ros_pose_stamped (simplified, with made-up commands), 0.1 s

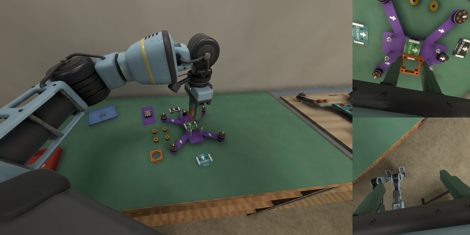R 365 -339 206, 0 0 -100, 0 -100 0, 110. L 553 72 93, 0 -1 -100, 82 58 0, 37. Base. Head 19 44. Camera 216 27 385, 69 24 -69, 33 -95 0
right_pose: {position: {x: 0.3653, y: -0.3385, z: 0.2064}, orientation: {x: 1.000, y: 0.000, z: 0.001, w: 0.000}}
right_gripper: {position: 0.1100}
left_pose: {position: {x: 0.5533, y: 0.0721, z: 0.0930}, orientation: {x: 0.459, y: 0.889, z: -0.004, w: 0.002}}
left_gripper: {position: 0.0369}
base: {forward: 0.0000, left: 0.0000, turn_left: 0.000}
head: {pan: 0.332, tilt: 0.760}

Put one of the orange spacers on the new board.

right_pose: {position: {x: 0.3654, y: -0.3390, z: 0.2058}, orientation: {x: 1.000, y: 0.000, z: 0.000, w: 0.000}}
left_pose: {position: {x: 0.5486, y: 0.0799, z: 0.0850}, orientation: {x: 0.458, y: 0.889, z: -0.004, w: -0.003}}
left_gripper: {position: 0.0348}
base: {forward: -0.0001, left: 0.0000, turn_left: 0.000}
